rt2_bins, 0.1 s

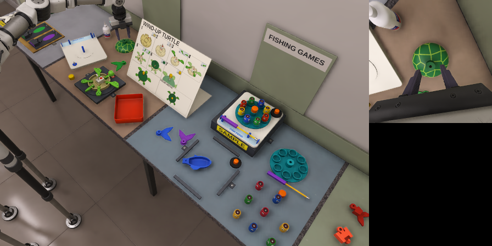R 905 134 70, -1 0 -100, 94 -33 -1, 47. Base. Camera 263 -1035 1036, 41 42 -81, 73 -68 1

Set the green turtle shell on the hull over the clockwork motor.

0 128 128 128 128 128 129 145 128 128 128
